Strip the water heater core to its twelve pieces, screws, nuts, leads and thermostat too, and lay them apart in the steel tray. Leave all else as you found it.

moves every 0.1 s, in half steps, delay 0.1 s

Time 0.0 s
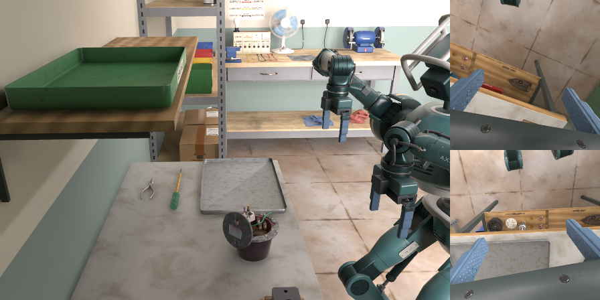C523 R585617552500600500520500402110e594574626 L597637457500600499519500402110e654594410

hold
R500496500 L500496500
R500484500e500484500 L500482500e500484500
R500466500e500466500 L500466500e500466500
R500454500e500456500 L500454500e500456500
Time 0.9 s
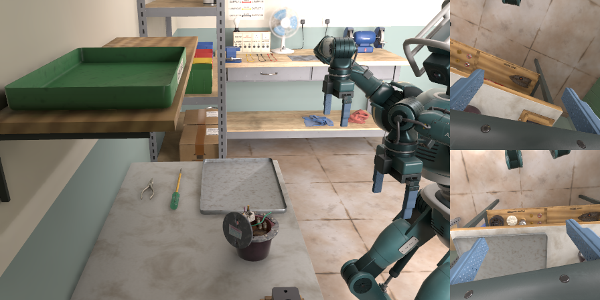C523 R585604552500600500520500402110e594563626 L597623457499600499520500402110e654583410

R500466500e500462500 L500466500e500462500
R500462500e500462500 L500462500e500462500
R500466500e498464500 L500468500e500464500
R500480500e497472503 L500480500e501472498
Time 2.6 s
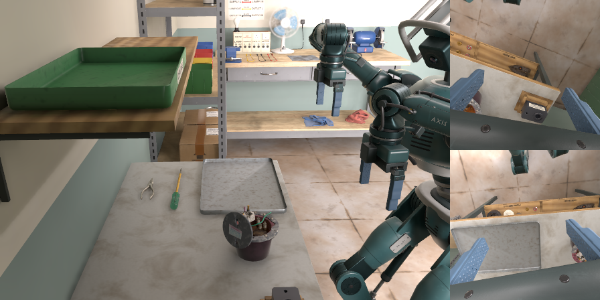C523 R573594541500600500515500401110e583551613 L580613445499600499515499401110e631571393

B543533482
B542533482
B539531483
B535528485
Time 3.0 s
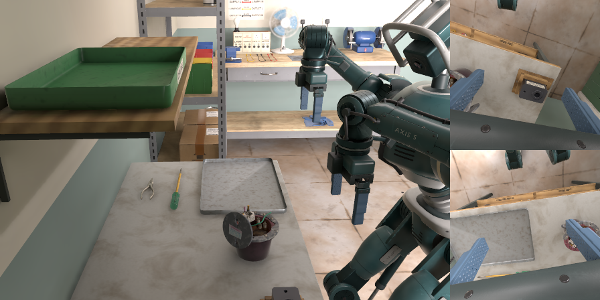C523 R557594528501600500509500400110e572551600 L559613433500600500509500400110e608571378

B530524487
B524520489
B517514492
B510507496
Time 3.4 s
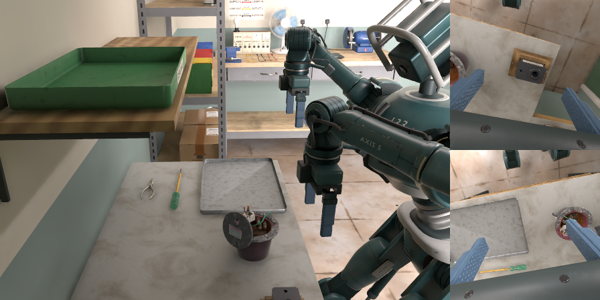C523 R546594520501600500506500400110e565551592 L544614425500600500505500400110e593571370

hold
hold
hold
hold
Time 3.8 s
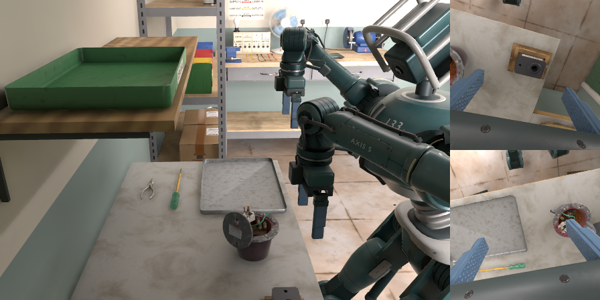C523 R545594520501600500505500400110e564551592 L543613424500600499505499400110e592571369

hold
hold
hold
hold
L496500501500500502500
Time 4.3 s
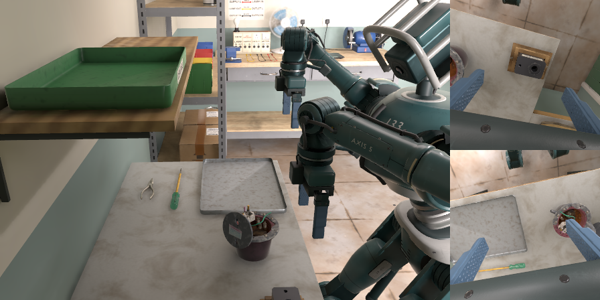C523 R545594520500600500505500400110e564551592 L543613424499600499505500400110e592571369

L488502503501500506500
L481504505503500512500
L473504509504500516500
L466504511505500519500
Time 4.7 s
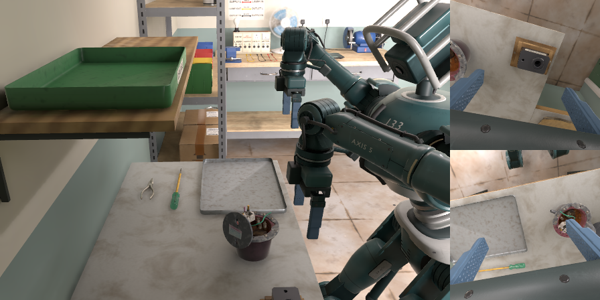C523 R545594520500600500505500400110e564551592 L539614425492600501505502400110e592571369

L458502513504500524500e502498500
L450500515505500530500e504498499
L443496520509502535500e503502497
L439490521509504537500e503504497
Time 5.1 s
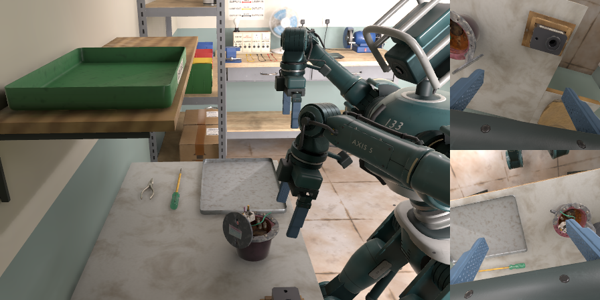C523 R545594520500600500505500400110e564551592 L528614429470595506503507400110e592571369

L436484524510508541500e503506497
L434476531511512545500e503506497
L435466537512514549500e503504497
L440458542511518551500e503504497
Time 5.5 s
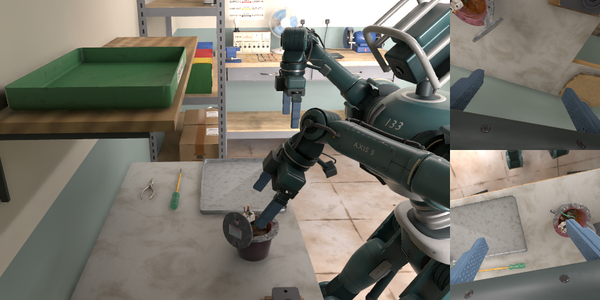C523 R545594520500600500505500400110e564551592 L515610434446583515493514401110e593572369

L449450550511524553500e503506497
L461442557514528554500e507508494
L474436562512534555500e505508497
L491434570509538553500e505506495
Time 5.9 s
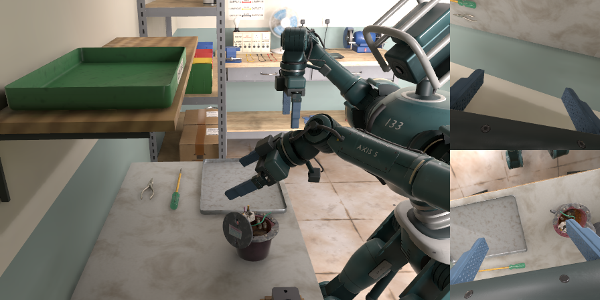C523 R545594520500600500505500400110e564551592 L505598446423554534469515406110e593573368

L511434578509544553500e503508497
L533436582509550553500e505510495
L556442585505556552500e505510495
L579448585495560555500e503504497
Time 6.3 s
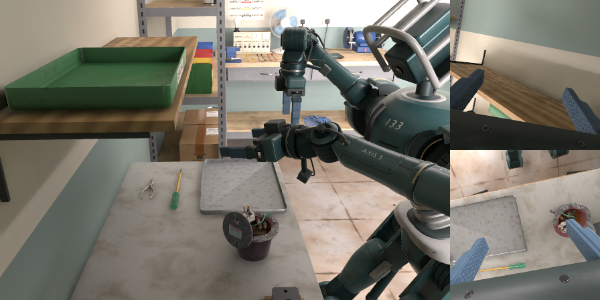C523 R545594520500600500505500400110e564551592 L511582466429516568430496428110e594574367

L597456581486562561500e502500500
L612472575481566565500e500498500
L619494563473566566500e497498503
L617516549468564568500e495494503
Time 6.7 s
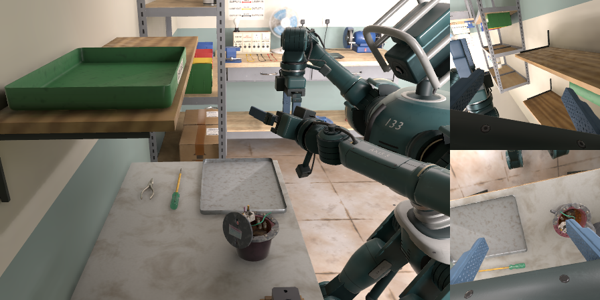C523 R545594520501600500505500400110e564551592 L531576481460502592417457465110e594574367

L608530535464560569500e493492504
L596546521461556567500e491488506
L584562506459552566500e494486508
L570572491456550565500e493488506
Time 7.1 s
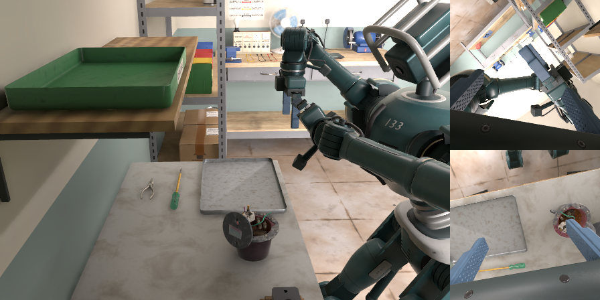C523 R545594520500600500505500400110e564551592 L554585487499520598446417516110e593572368

L554578476455548561500e495488505
L538580464454546555500e494486508
L522578455453542551500e494488508
L508572449452538547500e493488506
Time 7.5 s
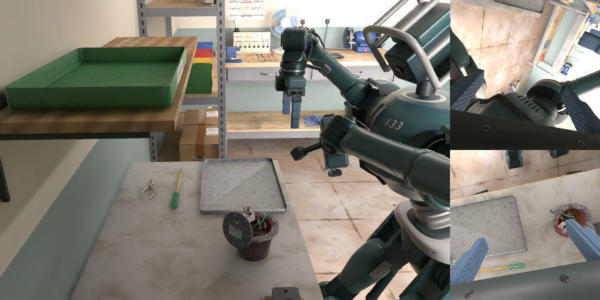C523 R545594520500600500505500400110e564551592 L565602481515556582499417556110e592570370

L496566443453534545500e494488508
L485556440456530540500e496488507
L477546440458526537500e496488507
L471534441461522533500e495490505
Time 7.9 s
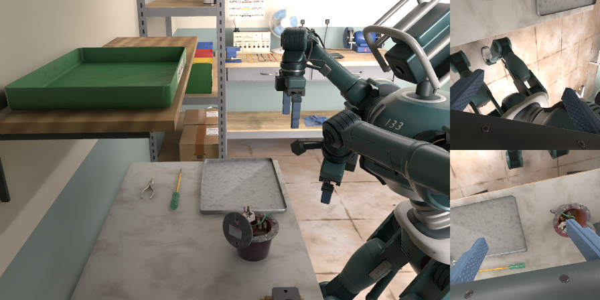C523 R545594520500600500505500400110e564551592 L563616468509584554539447576110e591568371

L470526446462518530500e495490505
L471518450466516527500e497492505
L472510455470514522500
L474506461476510518500
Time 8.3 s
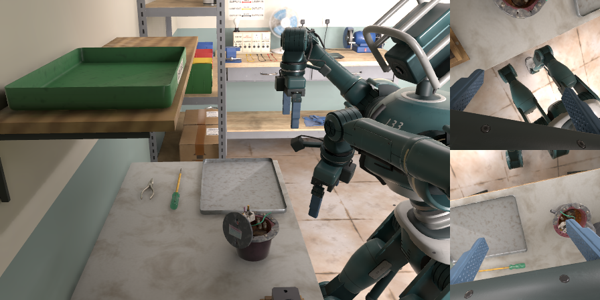C523 R545594520501600500505500400110e564551592 L557621457495596529558479579110e590566372

L478504468479506516500
L483502475483506513500
L487500483488504509500
L493500489493502506500
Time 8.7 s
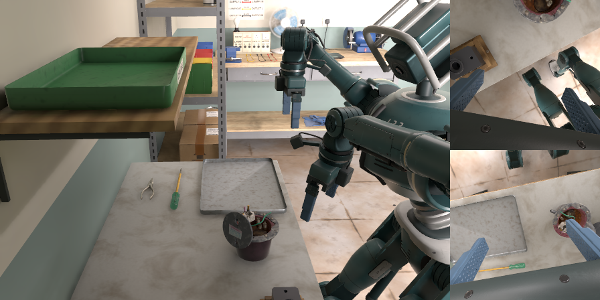C523 R545594520500600500505500400110e564551592 L552621450485598515564498577110e590564373

L497500497
hold
hold
R491504490500510500460 L494516510503500503500
R482508476500520500460 L486534520506500507500
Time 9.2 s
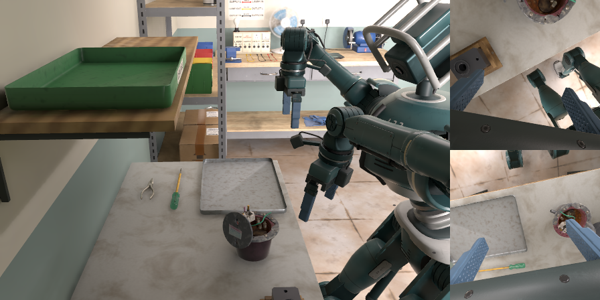C523 R545594520500600500505500400110e564551592 L551621449484598513564500577110e590564373

R470514462500532500460 L479554532511500510500
R463518450500542500464 L473570542514500513500
R456522441500550500500 L467584549515498517500
R450524434498554500500e477486432 L464594552517498520500
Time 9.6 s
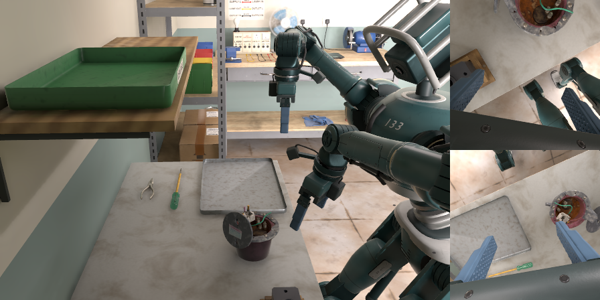C523 R539597512501600500482500402080e560549584 L547633456477595520564500577110e584567375

R448528433498556500500e478490429 L468590547521500526500
R448532433500556500500e477498425 L475582539524500529500
R454536441500554500500 L480566528529500532500e502616477
R461538450499550502500 L485552516532500535500
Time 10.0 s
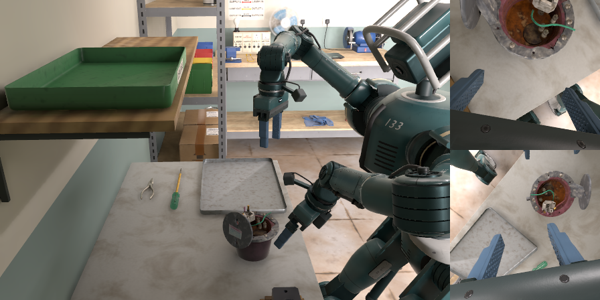C523 R528603497501600500443501418062e555548568 L540652466460586533564500577110e573579379

R474530463499536502500 L492534508526500531500
R487516483500520500500 L496514507515500519500e529558483
R494510493500512500500 L495506503509498510500e522542490
R495510495500510500500 L495506503506500507500e522540490
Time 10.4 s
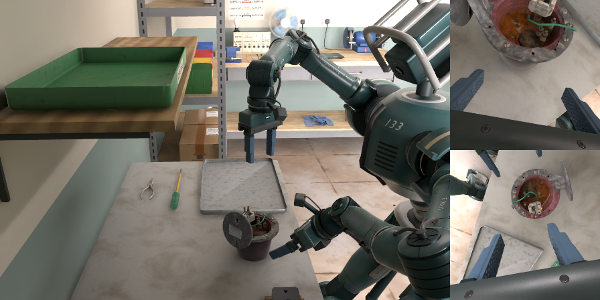C523 R522610489501600500422501437062e552549559 L538660469445569547564500577110e579599373

R494510493500510502500 L497502513508502506500e532568494
R494510493499510502500 L498502515508502508500e546588495
R496508493498510500500 L496506499506500509500e561586495
R496510493500510500500 L495506497506500509500e565580498
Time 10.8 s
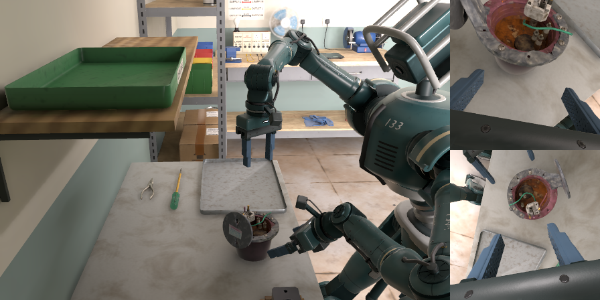C523 R521612488500600500418500443062e551549557 L537661471442563551565499576110e586613371

R494510493500510500500 L497504505506500509500e560580510
R494510493500512500500 L496504507506500509500e560578518
R494512493500512500500 L493506498506498507500e569576522
R491520490500520500500 L491508496509496512500e584580531
